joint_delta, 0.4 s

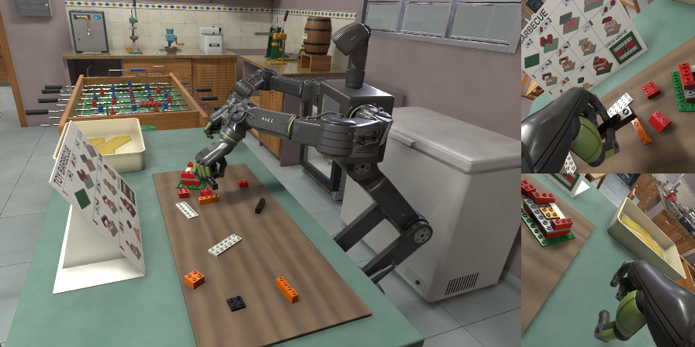R joints 95 52 -90 119 61 -75 65, 487 -174 88, 1 -1 -100, 99 10 0, 27, tips 16 18 106, 17 76 108, 6 43 74, -10 40 66, -21 39 60. L joints 104 48 -101 103 64 -75 73, 552 228 97, -1 -1 -100, -97 -24 1, 5, tips 18 -31 106, 18 -57 109, 6 -44 63, -10 -41 57, -21 -41 52. Torso joints 346. Base. Camera 606 1221 581, -19 -89 -42, -98 19 4

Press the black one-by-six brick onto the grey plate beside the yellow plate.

R499500500500499501501500t500499499m500500500r500500500l500500500 L477394521455535595370495t499497497i502507496m500499499r500497498l500499499 T501 B500500500
